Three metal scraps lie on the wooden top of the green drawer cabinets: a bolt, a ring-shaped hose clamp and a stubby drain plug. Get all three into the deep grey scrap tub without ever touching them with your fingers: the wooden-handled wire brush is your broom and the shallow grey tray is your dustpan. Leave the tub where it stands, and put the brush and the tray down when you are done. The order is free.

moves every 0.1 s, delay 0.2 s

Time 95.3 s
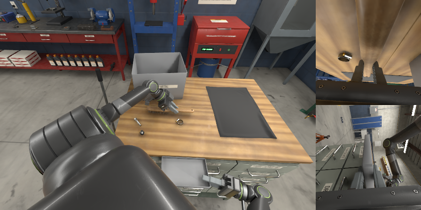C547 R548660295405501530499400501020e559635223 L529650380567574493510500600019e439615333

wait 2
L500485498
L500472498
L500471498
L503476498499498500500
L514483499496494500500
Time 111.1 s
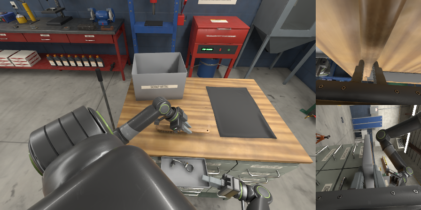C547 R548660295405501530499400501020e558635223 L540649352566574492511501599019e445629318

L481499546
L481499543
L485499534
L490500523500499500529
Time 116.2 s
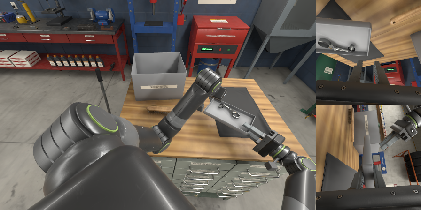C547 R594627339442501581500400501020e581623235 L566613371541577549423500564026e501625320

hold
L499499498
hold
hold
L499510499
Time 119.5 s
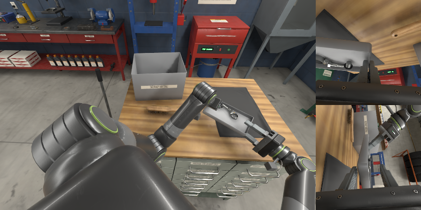C547 R594627338442500581500400500052e581623235 L566627371540577550423499564003e496630312

R514499477
R518499471
R518499472 L498493501
R513498479 L494485507500499499500
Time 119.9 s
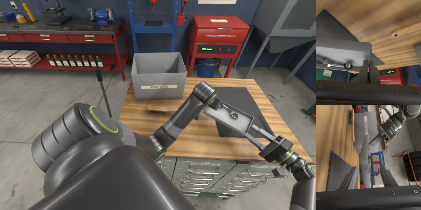C547 R600627330442500582500400500052e584625228 L566627371540577549423499564003e496630312

R507499488 L488477514500498498500
R501500495 L481472520500497498500
R498499499 L475468524500497498500
L471467527500497498500
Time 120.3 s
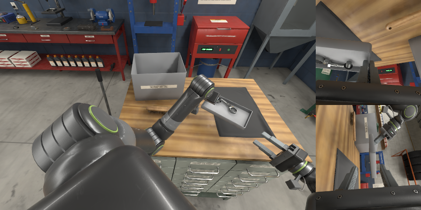C547 R604627324442500581500400500052e586626225 L561618377540576551421500562003e492626324

L468468528500497499500
L467470528500497499500
L466472528500496498500
L464474528500496498500
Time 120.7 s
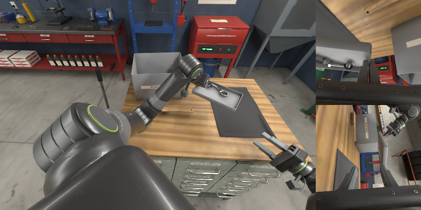C547 R604627324442500581500400500052e587626224 L548605390539576553419501558003e477614342

L462477528500496499500
L461480528500496499500
L460481528500497499500
L459483528500497499500
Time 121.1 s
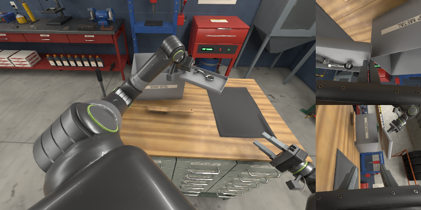C547 R604627324442500581500400500052e587626224 L531595403536576555416502553003e456598353

L459485527500496499500
L458488526500496499500
L457490527501496500500
L456492527501496500500
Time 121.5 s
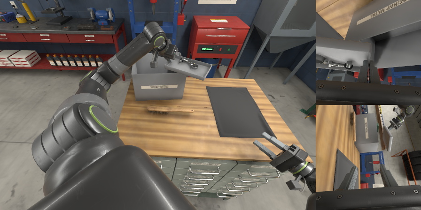C547 R605627324442500581500400500052e587626224 L513589416534576556413503549003e436580355

L455494526500497500500
R500499498 L454495525500497500500
L454497524500496500500
L454499524500496500500
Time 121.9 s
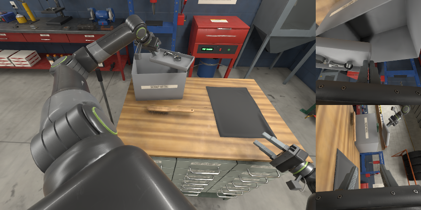C547 R605627324442500581500400500052e587626224 L493587429530576558411502545003e422565351

L456501523500496500500
L458503521500496501500
L464504517500497501500
L472503512500497500500
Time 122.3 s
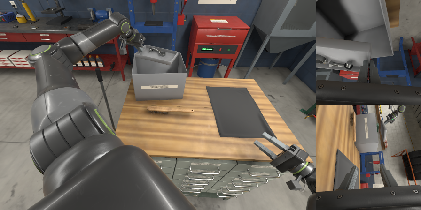C547 R605627324442500581500400500052e588626224 L474589441526577559408501539003e417557349

L481501506
L492499500501499500500
hold
hold
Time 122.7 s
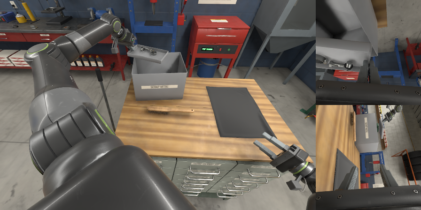C547 R605627324442500581500400500052e588626224 L466590445524577560407500537003e416556348

hold
hold
L499498497
R500499498 L500498496
hold
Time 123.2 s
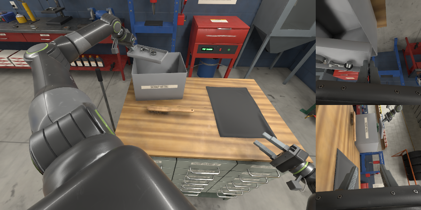C547 R605627324442500581500400500052e588626224 L466590445524577560407500537003e416556348

hold
hold
L500495500501501503500
L501492503503503507500
L505490505505505511500
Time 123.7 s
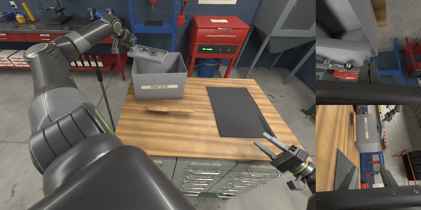C547 R605627324442500581500400500052e588625224 L466590445523577560407499537003e417557349

L507489506507505513500
L509487507508505514500
R500499498 L511487506508506514500
L513487504508506513500
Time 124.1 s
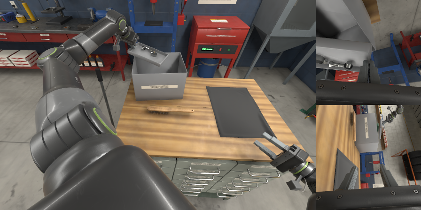C547 R605627324442500581500400500052e588625224 L468587448513575565412478543003e424564352

L513487503509506513500
L515487501509506514500
L517487500509505514500
L518488499509505513500
